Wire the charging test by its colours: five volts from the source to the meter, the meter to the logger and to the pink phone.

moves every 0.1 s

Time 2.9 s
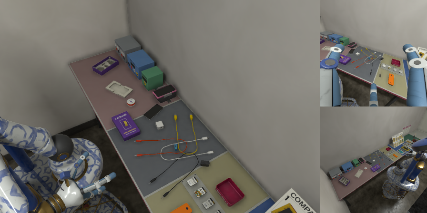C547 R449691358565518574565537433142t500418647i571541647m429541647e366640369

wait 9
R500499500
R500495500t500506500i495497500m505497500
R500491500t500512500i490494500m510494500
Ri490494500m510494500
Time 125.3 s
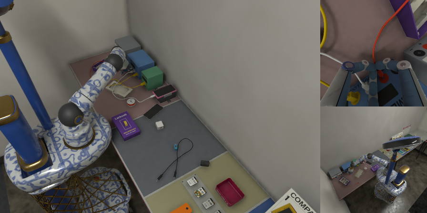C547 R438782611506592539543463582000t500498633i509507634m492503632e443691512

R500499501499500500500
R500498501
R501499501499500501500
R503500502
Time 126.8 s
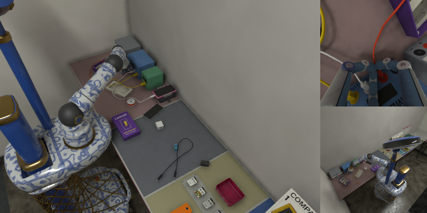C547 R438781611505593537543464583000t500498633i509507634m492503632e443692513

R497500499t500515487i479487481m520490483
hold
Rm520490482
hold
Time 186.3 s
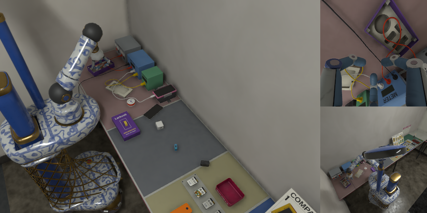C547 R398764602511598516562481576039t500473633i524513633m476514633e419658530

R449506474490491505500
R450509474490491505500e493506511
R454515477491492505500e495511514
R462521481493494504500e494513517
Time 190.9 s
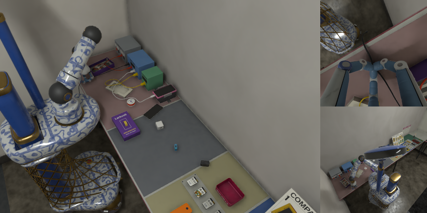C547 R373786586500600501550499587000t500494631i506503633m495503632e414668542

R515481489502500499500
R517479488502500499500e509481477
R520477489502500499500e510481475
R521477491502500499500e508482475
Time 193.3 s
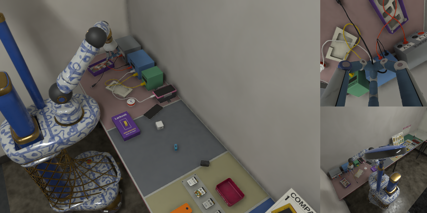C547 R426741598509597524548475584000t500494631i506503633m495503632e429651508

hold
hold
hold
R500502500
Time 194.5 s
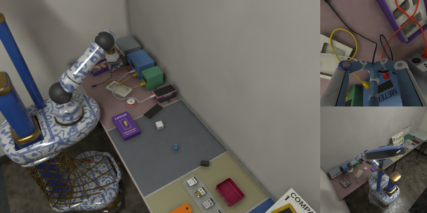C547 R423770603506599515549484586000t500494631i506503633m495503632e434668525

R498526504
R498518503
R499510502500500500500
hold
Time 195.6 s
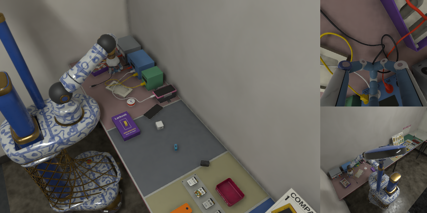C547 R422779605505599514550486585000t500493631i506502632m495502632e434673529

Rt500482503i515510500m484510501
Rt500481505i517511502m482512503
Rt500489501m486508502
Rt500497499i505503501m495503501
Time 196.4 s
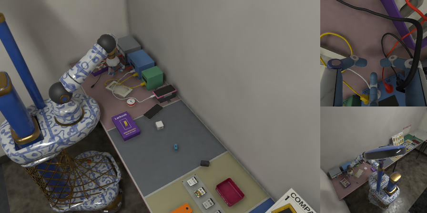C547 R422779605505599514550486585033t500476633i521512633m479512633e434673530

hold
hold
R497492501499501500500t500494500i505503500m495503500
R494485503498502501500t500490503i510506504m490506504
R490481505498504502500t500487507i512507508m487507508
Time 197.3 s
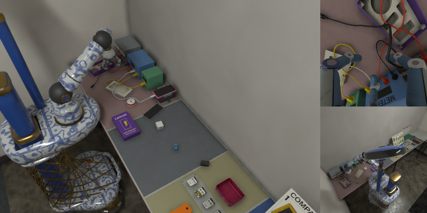C547 R415766608503600507561493579062t500461641i534519641m466520641e429669531

R486480505496507502500
R486481505496507502500
R486481505497506502500
R488483504498505501500
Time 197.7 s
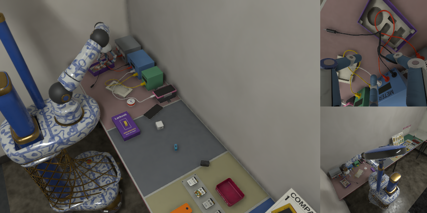C547 R409757610500600501568499573062t500461641i534519641m466520641e425668534

R490486503498503501500
R494492502
R498497501500501500500
R499499500
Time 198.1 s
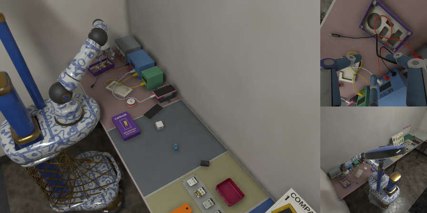C547 R407755611500600500570500571062t500461641i534519641m466520641e423667535

hold
hold
hold
R501506495512500502500t500494506i505503506m495503506
R501513491524500505500t500493506i506504506m494503506e521479459
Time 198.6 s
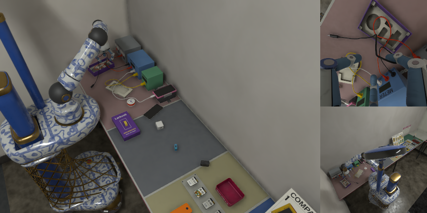C547 R406756611499600507570496571064t500460642i535520642m465520642e425665532

R501513487530500506500e520478453
R500512489531499506500t500498501i502501501m498501501
R498509491524499505500
R498506492516499504500
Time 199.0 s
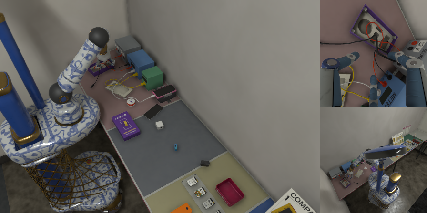C547 R406761607491588546571473565076t500454647i540523647m460523647e428655516

R497509493512499504500
R498507494510499503500e453477516
R499501497507500502500e458482515
R500498499505500501500
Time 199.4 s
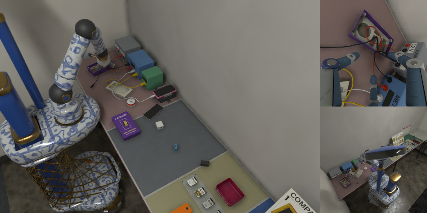C547 R405763605487580558572468561076t500454647i540523646m460523646e413647520

hold
hold
hold
R498488500
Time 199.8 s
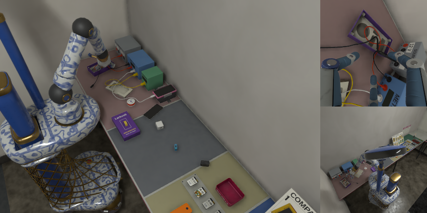C547 R406763605487579560572467560076t500454647i540523646m460523646e411647521

R496477499
R496472498e538504464
R497470499500501500500e545511462
R499470500e532509469
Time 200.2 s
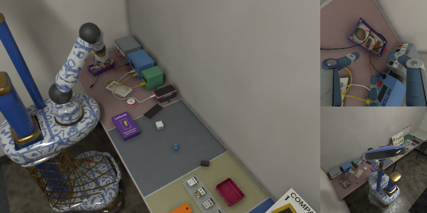C547 R404751605488579560573466560076t500454647i540523646m460523646e424647508

R496474500e518505479
R496481500e510503486
R499490500e505502493
Re502501498
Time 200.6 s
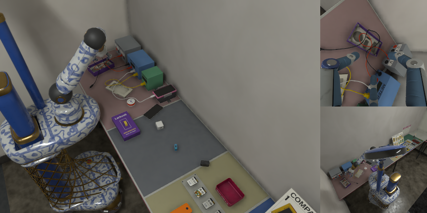C547 R403743605488579560573466560076t500454647i540523646m460523646e429649501

hold
R500500500
hold
hold
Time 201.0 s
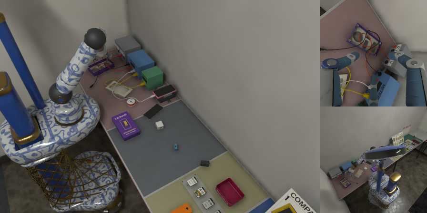C547 R403743605487579560573466560076t500454647i540523646m460523646e429649501

hold
R493507491494506503500t500506496i495497496m505497496
R486514483488512505500t500510491i490494489m510494489
R482517480485518506500t500512488i489494487m511494487
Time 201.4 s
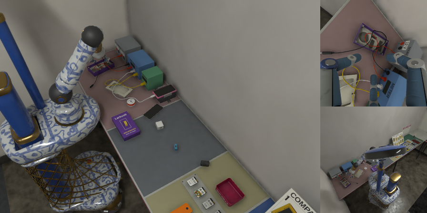C547 R400746601489584554579474556065t500460643i535520643m465520643e426647503

R482517479484522507500t500511490i490494490m510494490
R483518479484525508500t500509494i491495495m509495495
R484518479485527509500i491495498m509495498
R484519480485527508500i495497499m505497499
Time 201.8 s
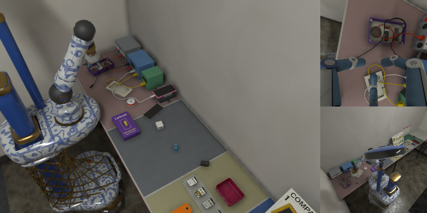C547 R393756590496594533598497522036t500473633i522513633m478513633e416643510

R484519481485527507500t500502500i495497500m505497500e493505519
R485520482483527507500t500505499e498510521
R487521482482525505500t500503500i500499500m501500500e499513525
R486522484481523503500t500507497i494496496m506497496
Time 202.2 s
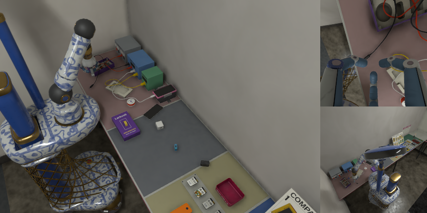C547 R387764582496599513599506487029t500476633i519511633m481511633e414647519

R488523486482519501500t500501500i499500500m501500500
R491521489487512500500t500503498i495497497m505497497
R494518492493507500500t500508496i489494493m511493493
R496511496t500501501i502501501m498501501
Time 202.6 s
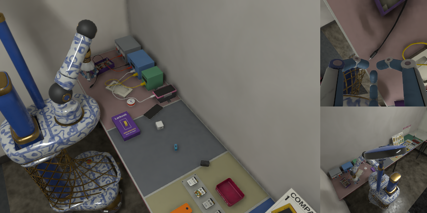C547 R383774576496600493594501465013t500482629i511506628m489506628e413653529

R499504498
R500501499500500500500
R500500500t500498501
hold
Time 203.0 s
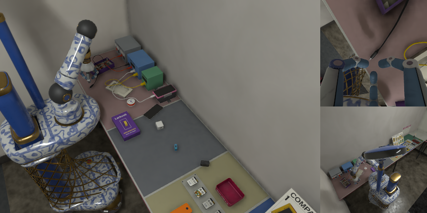C547 R383774576496600493594501465025t500480632i518510632m482510632e413654530

hold
R504509504
R507519507
R507523507
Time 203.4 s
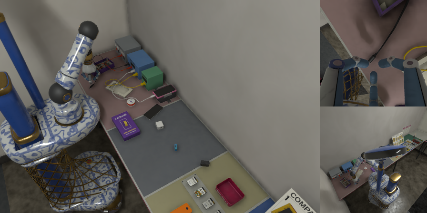C547 R384778578496600493594501465026t500479632i518510632m482511632e414657533

R504522505e504516513
R502517502e503513510
R501512501
R500507500
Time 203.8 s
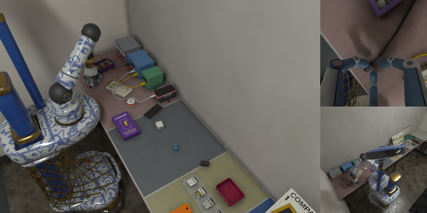C547 R385786579496600493594501465026t500479632i518510632m482511632e415662537

hold
hold
hold
R501505500500501499500
R501509499500502499500
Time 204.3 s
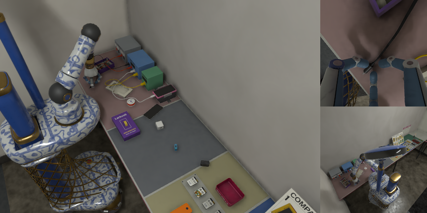C547 R385787579496600493593501464026t500479632i518510632m482511632e414663538

R500508499
R500504499
hold
Ri500501502
hold
Rt500499501
Rt500502501i499500502m502499500
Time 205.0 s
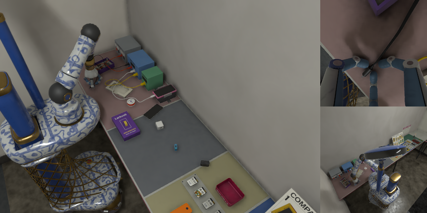C547 R385789579497600494593500463026t500479632i518510631m482511632e414664539

Rt500504500i497498501m504498500
hold
Rt500504500i497498501m504498500
Rt500503500i497498501m504498500
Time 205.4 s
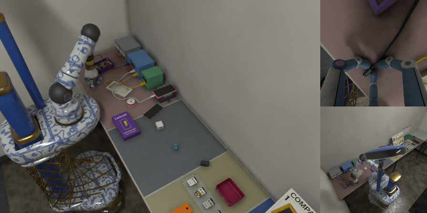C547 R385790579497600494593500463017t500484632i514508631m486509632e414664539

Rt500503501m504498501
Rt500498500i497498501m500499500
Ri497498501m499500500
Rt500498500i497498501
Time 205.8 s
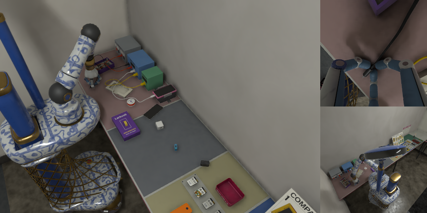C547 R385790579497600494593500463014t500483632i512506631m487508633e414664539

Ri497498501
Ri497499501
Ri497498501
Ri497498501
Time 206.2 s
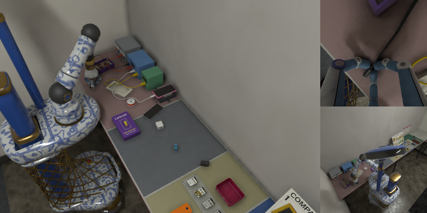C547 R385790579497600494593501463012t500483632i508504631m486508632e414664539

Ri497498501
Ri497498501
Ri497498501
Ri497498501
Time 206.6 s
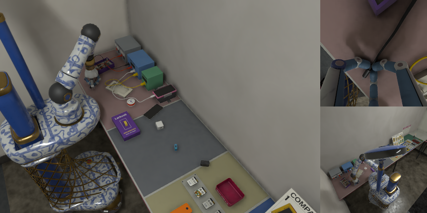C547 R385790579497600494593501463009t500483632i504502632m486508632e414664539

Ri501500501
Rt500508496i492495493m510494493
Rt500515491i483490483m519489484
Rt500520486i478487474m524486476
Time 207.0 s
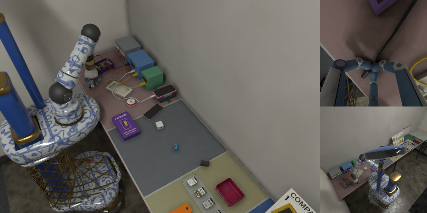C547 R385790579497600493593501463002t500486631i502502630m491505629e414664539

R500500500t500517488i480488478m519489482
Rt500513492i483490485m515491488
R500500500t500512493i484491486m515492489
R500501500
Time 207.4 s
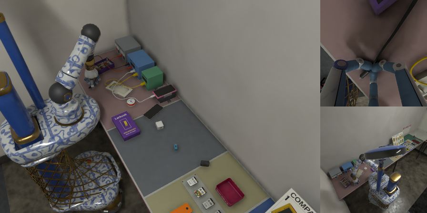C547 R385790579497600493593501463000t500488631i502502630m492505630e414664539

Rt500514491i482489483m516491486
Rt500515489i480488480m519489483
R500502500t500517487i478487476m521488480
Rt500518487i477486475m522487479
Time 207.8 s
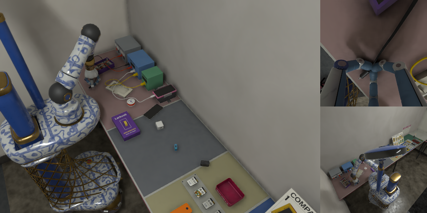C547 R385790579497600493593501463000t500488631i502501630m492504630e414664539

hold
hold
Rt500518486m522488478
hold
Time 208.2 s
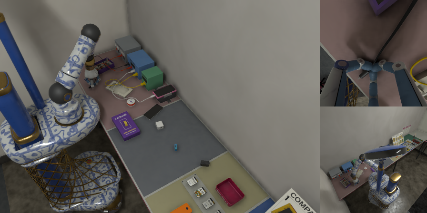C547 R385790579497600493593501463000t500489631i502501631m492504630e414664539

hold
hold
hold
R500494500
R500486500i477486474
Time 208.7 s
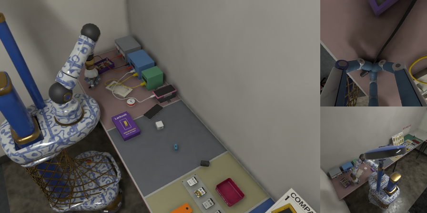C547 R385788579497600493593501463000t500490631i501500631m492504630e414663539

R500481499t500517488i478487476m521488480
R500482499t500513491i482490482m518491485
R500488500t500510493i484491486m515492489
R500494500t500509494i487492489m512494491
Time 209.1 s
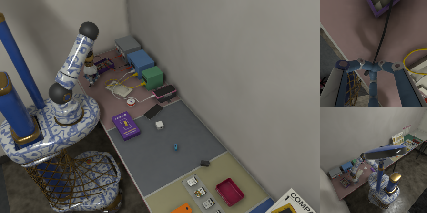C547 R385782579497600494593501463000t500490632i501501632m492504631e414659535

Rt500507495i489493491m510495493
Rt500508495i488493490m511494492
Rt500509493m512494491
Rt500510493i487492488m513493490
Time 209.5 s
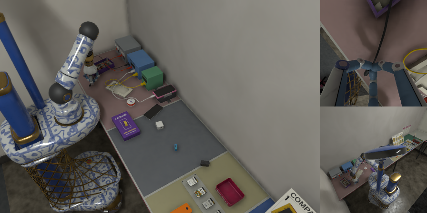C547 R385782579497600493593500463000t500489633i501501633m491504632e414659535

Rt500509494i488493490m512494492
Rt500507496i491494493m508496495
Rt500504497i495496496m505498497
R500496501t500504497e504501498
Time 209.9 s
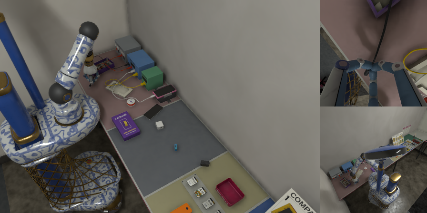C547 R385782579497600493593501463000t500488633i501501633m491504632e414659535

R501483503501498500500
R503469505503494500500
R503462505506486499500
R503461506510480498500
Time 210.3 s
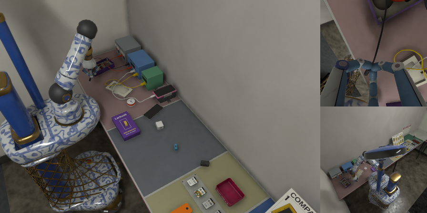C547 R386768581498600500597502477000t500488633i501501633m491505632e414653528

R504463509511477497500e498479471
R505465511511475496500e500484474
R506470515510474495500e502489479
R507474518509474494500e503494486
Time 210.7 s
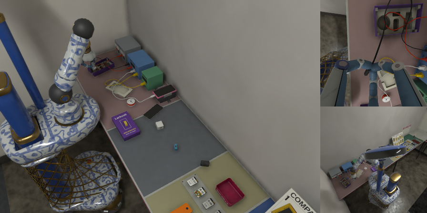C547 R388755586501599515599497511000t500488633i501501633m490505632e414645516

R510481522507474493500e506500494
R511487525506473492500e509506501
R512495527505473492500e512511507
R511501527504473491500e513514512
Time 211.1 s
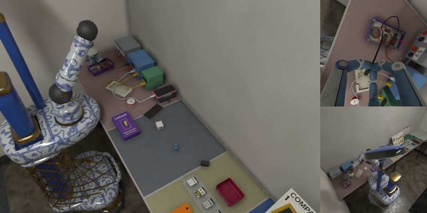C547 R393749599504596526583482552000t500488633i501501633m490505632e417647516

R512506527503473491500
R512509527502473491500
R511511526501473490500
R510512525500473490500
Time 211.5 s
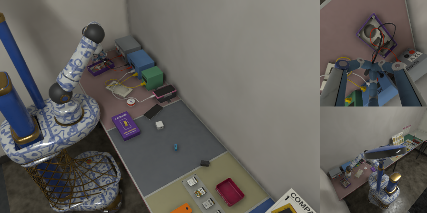C547 R398753611505595530552471581000t500488633i501501633m490505632e423656524

R511513525499473490500
R512515526499473490500t500505496i494496495m507497496e509527519
R511517526499474490500t500506496i493496494e508528519
R511519526499474490500t500507496i492495494m508496495e505527519
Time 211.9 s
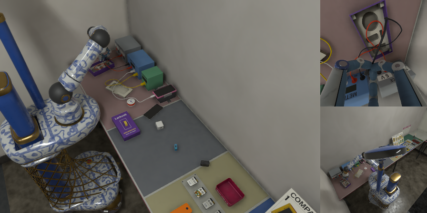C547 R403760622506595531511469594000t500488633i501501633m491505632e427667532

R511523525500474490500t500507495i492495493m509496494e503527518
R511527524500475490500t500508495i491494492e502528517
R513528521501477490500t500506496i493496494m507497496e502528515
R517527519501480491500t500505497i494496496m506498497
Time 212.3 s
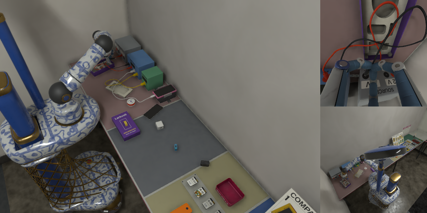C547 R409772633508594534472470591000t500488634i501501633m491504632e428680540

R519522517501487495500
R519516514501494497500
R516511509t500506496i493496495m507497496
R512506506i492495493m508496495
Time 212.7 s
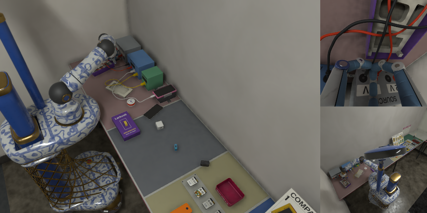C547 R416779638509593535463471588000t500488634i501501633m491505633e429689543

R507503504501500500500t500507495
Rt500508495i491495492m509496494
Rt500508494i490494491m510495493
Rt500509494
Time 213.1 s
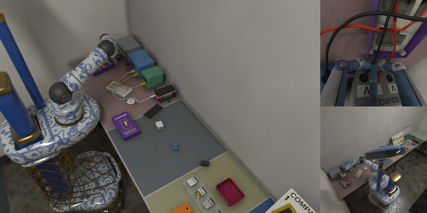C547 R417779639509593535463470588000t500488634i501501633m491504633e429690543

Ri489493490m511494492
Rt500510493i488493489
Ri488492489m512494491
Rt500511492i487492487m513493490
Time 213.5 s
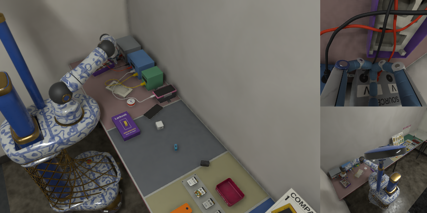C547 R417779639509593536463470588000t500488634i501501634m491504633e429690543

Ri486491487
hold
R501500501500500499500m514493490
R504501503502500497500
